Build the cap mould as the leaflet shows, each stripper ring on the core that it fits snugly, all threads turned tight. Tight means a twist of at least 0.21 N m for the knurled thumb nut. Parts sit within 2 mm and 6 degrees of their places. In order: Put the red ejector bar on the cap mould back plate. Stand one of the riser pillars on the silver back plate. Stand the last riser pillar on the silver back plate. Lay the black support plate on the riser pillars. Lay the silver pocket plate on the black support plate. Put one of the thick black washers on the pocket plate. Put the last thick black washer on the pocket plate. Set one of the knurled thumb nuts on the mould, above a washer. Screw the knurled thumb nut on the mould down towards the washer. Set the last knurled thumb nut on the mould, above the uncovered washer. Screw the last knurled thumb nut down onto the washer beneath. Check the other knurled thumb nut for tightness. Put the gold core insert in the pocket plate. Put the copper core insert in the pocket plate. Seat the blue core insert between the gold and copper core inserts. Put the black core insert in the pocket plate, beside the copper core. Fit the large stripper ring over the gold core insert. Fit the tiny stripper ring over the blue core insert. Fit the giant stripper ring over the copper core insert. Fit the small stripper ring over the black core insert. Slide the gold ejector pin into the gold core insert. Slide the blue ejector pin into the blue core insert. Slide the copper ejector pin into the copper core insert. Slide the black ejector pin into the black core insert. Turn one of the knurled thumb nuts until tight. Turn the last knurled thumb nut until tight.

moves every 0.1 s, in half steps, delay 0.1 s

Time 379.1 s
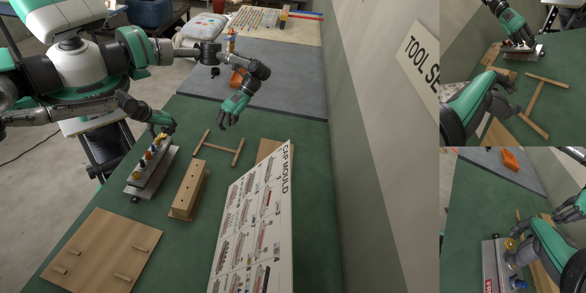C544 R454650423501600501572499570038t515520624i524573626m506574625r490540566l479539559e373587353 L516639429499600501580501560031t515476625i524430626m507430626r490460566l479461560e496608510

Rt500505500i500494500m500496500
Rt500504500i500494500m500496500
Rt500504500i500494500m500496500
Rt500504500i500499499m500496500
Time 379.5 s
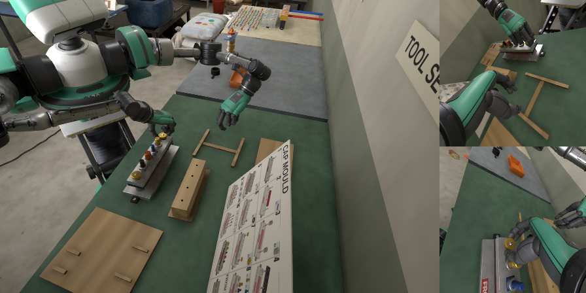C544 R454649423501600501570498571026t515526624i524567626m506568625r490540566l479539559e373587353 L516639429499600500580501560031t515476625i524430626m507430626r490460566l479461560e496608510

Rt500499500i500500499m500496500
Rt500501499i500497499m501500500
Rt500512497i499491498m500496498r500500499l500500499
Rt501522493i498486497m500491496r500500497l500500497
Rt502523493m499490496l501500497
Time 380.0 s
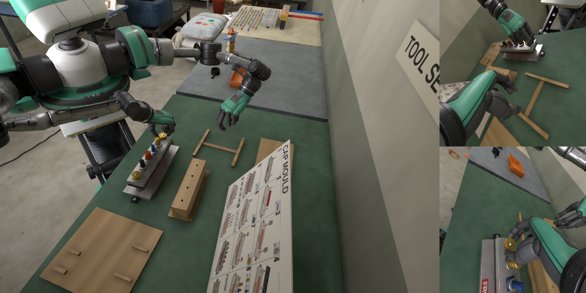C544 R454650423501600501570499571023t515528624i524566625m506566625r490540565l479539559e373587353 L516639429499600501580501560031t515476625i524430626m507430626r490460566l479461560e496608510

R500500500500504500500i498487496r500500497
R500500500500522500500r500500497l501501498e498470505
R499500498500540500500l500500498
R499500498500550500500r500500497l500500498
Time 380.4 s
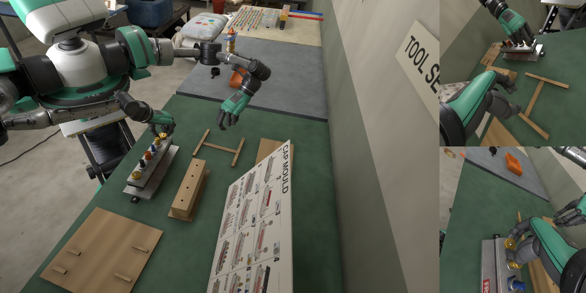C544 R454650423501600501578498563021t514529624i524565625m506565625r490540561l479540556e373581354 L516639429499600501580501560031t515476625i524430626m507430626r490460566l479461560e496607510

R499498498498554501500t505525492i497486496m500489496r500500497l500500498
R499500498498554501500t507527490i497485495m500487495l500501498
R499500498500554500500t508529488i497484494m500486494r500501498l500501498e515478517
R499498498500554500500l500501498
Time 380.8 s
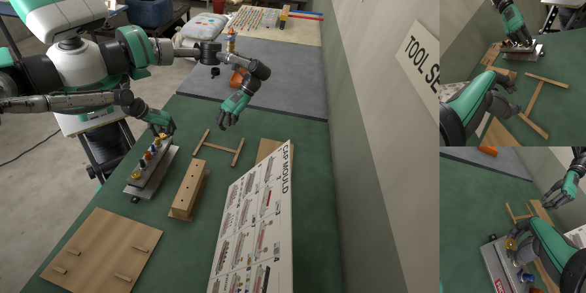C544 R454650423501600501596499529020t512529624i525564626m506566625r490540558l479540553e374574357 L516639429499600500580501560031t515476625i524430626m507430626r490460566l479461560e496608510

R499498498500550500500t509529489i497483494m499485494r500501499
R501498497500532500500t510529489r499501499l500501499
hold
Rt512529489r499501499
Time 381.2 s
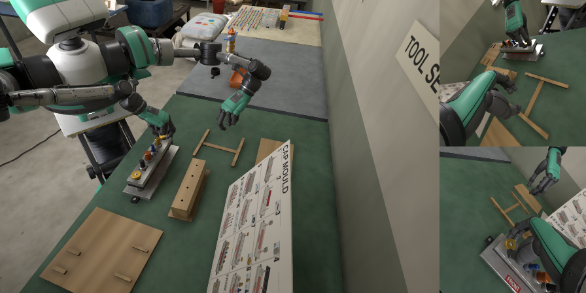C544 R454650424501600500600499502020t510529624i526563625m506566625r490541557l478541551e377574359 L516639430499600500580501560031t515476625i524430626m507430626r490460566l479461560e496608510

hold
R498498496500504500500t513530488i495484494r500502499
R498498496500516500500
R498500496501528502500
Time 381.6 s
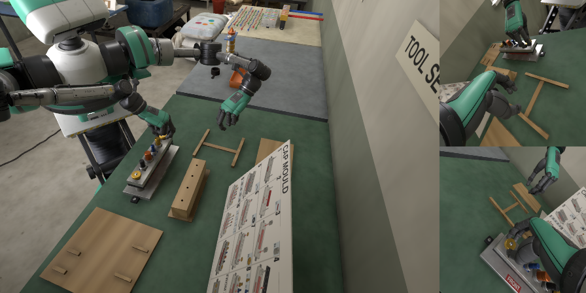C544 R454650423502600500600498499020t512529624i526564625m506566625r490543556l478542551e378574360 L516639429499600500580501560031t515476625i524430626m507430626r490460566l479461560e496608510

R498500496501532502500
R498498496500532500500t513530488i496482494e520492519
R498498496500522500500
hold
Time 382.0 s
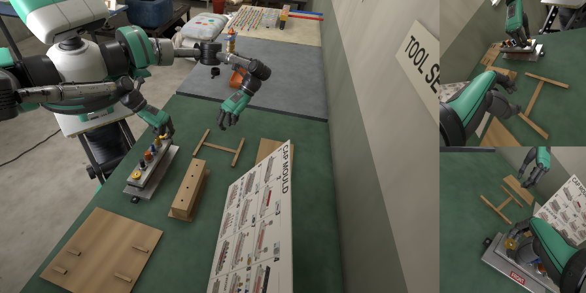C544 R454650423502600500598498478020t513529624i525565626m506564624r490543556l478542551e381573362 L516639429499600500580501560031t515476625i524430626m507430626r490460566l479461560e496607510

Rt513530487i495480492m500490495
hold
hold
hold
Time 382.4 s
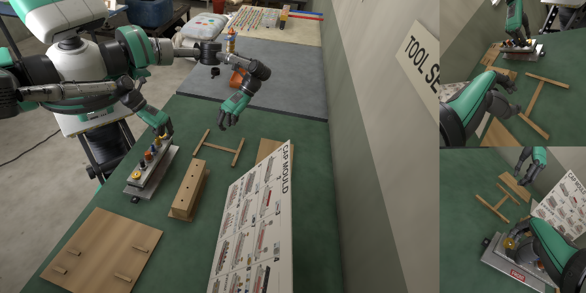C544 R454650423502600501597499477020t515529624i524566626m506563624r490543556l478542551e381573362 L516639429499600501580501560031t515476625i524430626m507430626r490460566l479461560e496607510

hold
R500498504500514500500
R500498504501526502500
R500498504501530502500t510530488m500491497
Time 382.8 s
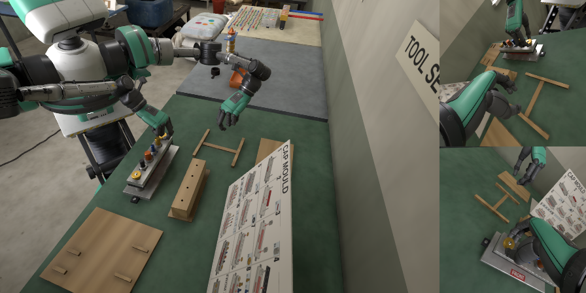C544 R454650423502600500596499471020t515529624i524566626m506563624r490543556l478542551e383573364 L515639429499600501580501560031t515476625i524430626m507430626r490460566l479461560e496607510

R500498504500530500500
R500498504500520500500
hold
hold
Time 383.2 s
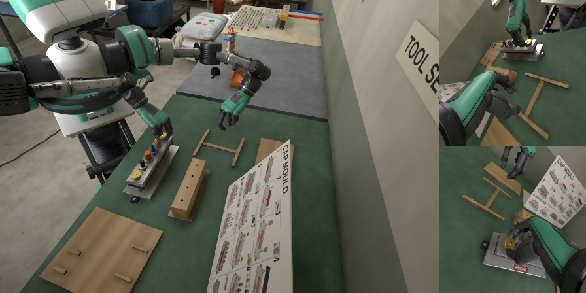C544 R454650423501600500590499456020t513529624i524566626m506563624r490543556l478542551e386573366 L516639429499600501580501560031t515476625i524430626m507430626r490460566l479461560e496607510

Rt511523492i498484495m500493497
Rt504508498i499495499m500497499
Rt500499500i500501500m500501500
Rt500499500i499502500m500501500
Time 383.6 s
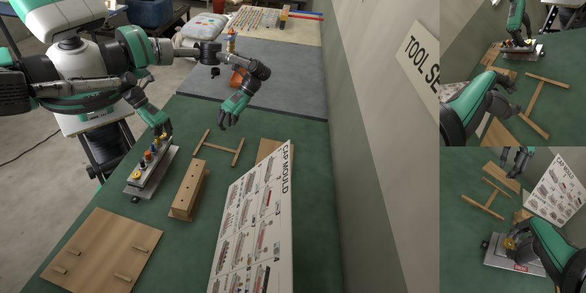C544 R454650423501600500590499456022t512528624i524566626m506564625r490543556l478542551e386573366 L516639429499600501580501560031t515476625i524430626m507430626r490460566l479461560e496607510

R499500503t501499500i499502500m500502500
Rt501498500i500502500m500502500
Rt501494500i500505500m500506500r500499501l500499501
Rt502493500i500505499m500508500r500500503l500500503
Rt502496500i500503499r500499505l500499503
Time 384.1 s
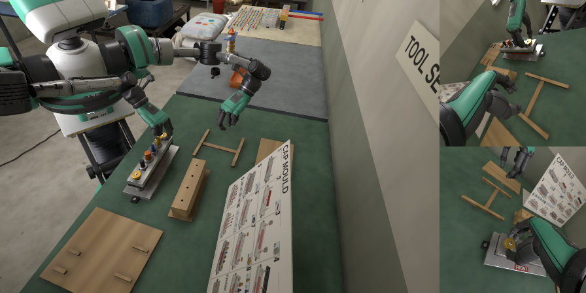C544 R454650423501600500589499455031t513524624i524571626m506569625r490543556l478541552e386573366 L516639429499600501580501560031t515476625i524430626m507430626r490460566l479461560e496607510

Rm500502500r500497505l501498506
R500500500500494500500t501498500i500502500m500502500r500498505
R500500500500466500500r500499504l500500503e475494481
R500500500500434500500l500500502
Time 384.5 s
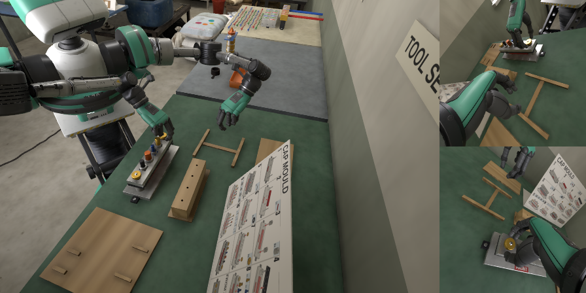C544 R454650424501600501592499460038t515520624i524573625m506574625r490540563l479539557e384573365 L516639429499600500580501560031t515476625i524430626m507430626r490460566l479461560e496607510

R499498498500420500500r500500502
R498498496500418500500r500500502e451508464
R499500498500420500500l501500501
R500498500502424499500e474494488
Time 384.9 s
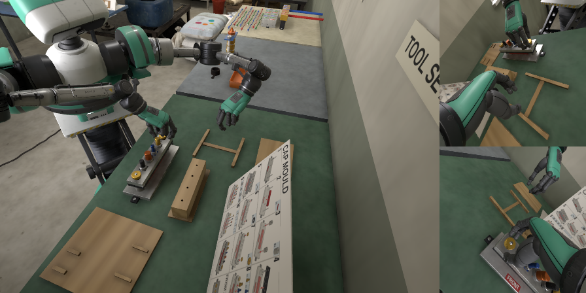C544 R454650423500600500599500517040t515519624i524574625m506575625r490540566l478539559e375574357 L515639429499600501580501560031t515476625i524430626m507430626r490460566l479461560e496607510

R502498499502428499500
R504498500501432497500
R502500499502442499500t500503500i500497500m500497500e498584474
R499500498502466499500t500505500i500495500m500496500
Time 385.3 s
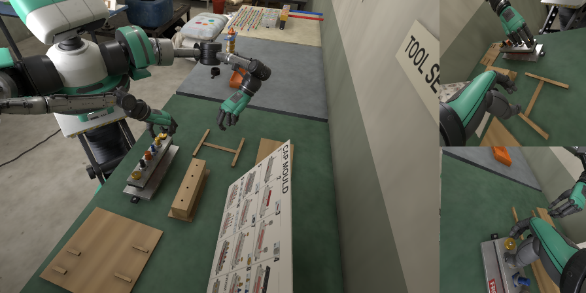C544 R454650423501600501574499567040t515519624i524574625m506574625r490541566l479539560e373583354 L516639429499600500580501560031t515476625i524430626m507430626r490460566l479461560e496607510

hold
Rt500504500i500495500m500496500
Rt500503500i500496500m500496500
Rt500503500i500496500m500496500
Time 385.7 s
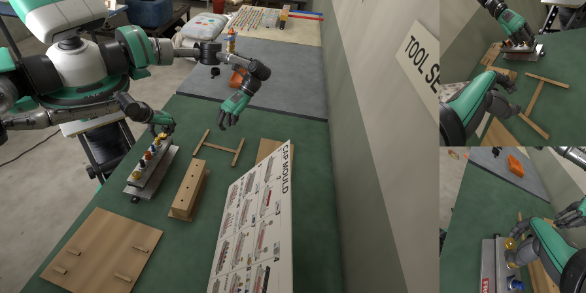C544 R454650423501600501570498571030t515524624i524569625m506570625r490541566l479539560e373586353 L516639429499600501580501560031t515476625i524430626m507430626r490460566l479461560e496607510

R500498500500498500500t500503500i499500500m500496500
Rt500503500i500501500m500496500
Rt500504500m501500500
Rt500507499i500495499m500497499r500500499
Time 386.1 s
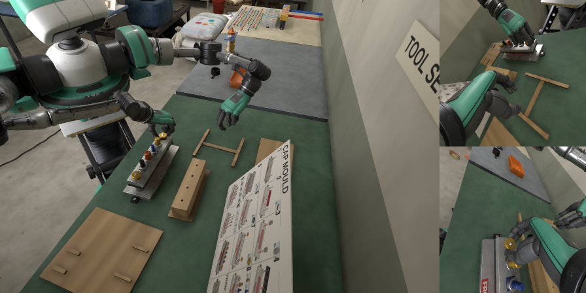C544 R454649423501600501570498572024t515528624i524567625m506567625r490541566l479539560e373586353 L516639429499600501580501560031t515476625i524430626m507430626r490460566l479461560e496607510

Rt502518494i499489497m500491496r500500497l500500498
R500500500t503528489i498484495m499485494
R500500500500506500500r500500497l501500497
R500500500500518500500t502521493i498488497m499489496r500500497
R500498500500530500500t503523492i498487497m500488496l501500498
R500498500500534500500t504526490i498486496m500486495r500500497l500500498
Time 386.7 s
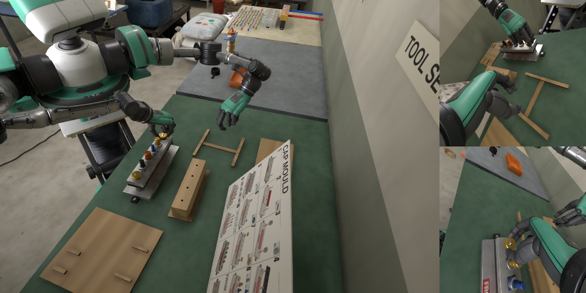C544 R454650423501600501576498565021t514529624i524566625m506565625r490540562l479539556e372582354 L516639429499600501580501560031t515476625i524430626m507430626r490460566l479461560e496607510

R500500500500534500500t506528489i498485495m500486494l500500498
R500500500498536501500r500500497l500500498e505460515
R500498500498536501500t509528489l500501498
R500498500500536500500t510528489m499485494r500501497l500501498
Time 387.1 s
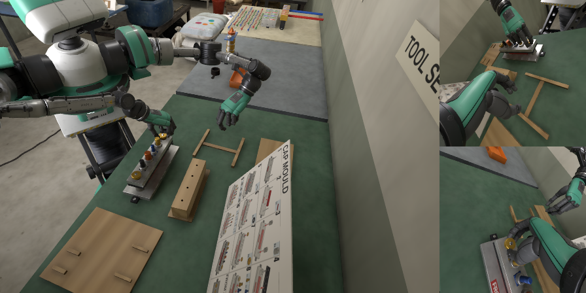C544 R454650423501600501590499543020t511530623i525565625m506565625r490540559l479540554e373575356 L515639429499600501580501560031t515476625i524430626m507430626r490460566l479461560e496607510

R499498498500532500500i496487496l500501498
R501498497500518500500
Rt511528489i496486496r500501499l500501499
hold
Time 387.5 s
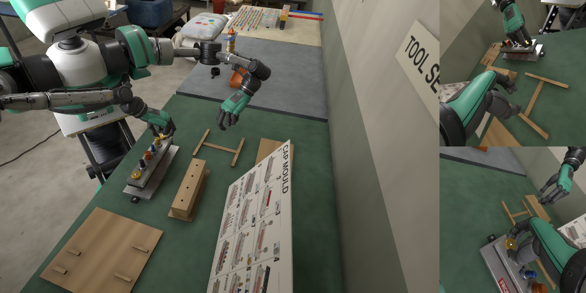C544 R454650423501600501596499528020t511530623i525565625m505566625r490541557l478541552e374574357 L516639429499600500580501560031t515476625i524430626m507430626r490460566l479461560e496607510

R501500497t512528489m500485493r499502499
R501500497500506500500
R501500497500518500500
R501500497500530500500t513528489e512492510
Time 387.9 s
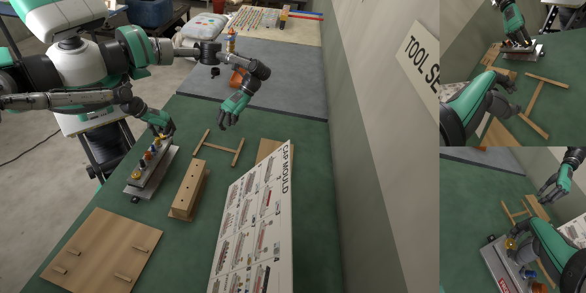C544 R454650423502600501597498525020t511530623i525565625m506565625r490543556l478542551e374574357 L515639429499600500580501560031t515476625i524430626m507430626r490460566l479461560e496607510

R501498497500534500500
R499498498499536503500
R498500496499536503500
R500500496500532500500t514529488i496486495m499484493
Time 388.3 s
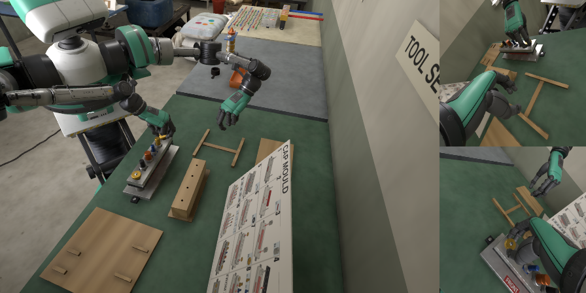C544 R454650424501600501600499502021t511530624i525564625m506566625r490543556l478542551e378573360 L516639430499600500580501560031t515476625i524430626m507430626r490460566l479461560e496607510

R499500498500518500500
R499498503t513529488i497483494m500489495
hold
hold
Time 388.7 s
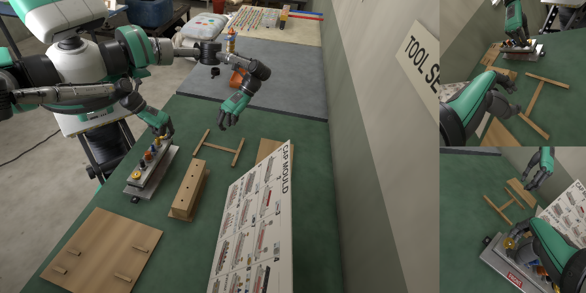C544 R454650423501600500600499491019t514530624i524566626m506563624r490543556l478542551e379573360 L516639429499600501580501560031t515476625i524430626m507430626r490460566l479461560e496607510

R500500504500514500500
R499500507500528500500e520490517
R499498507501534502500
R500500504501534502500
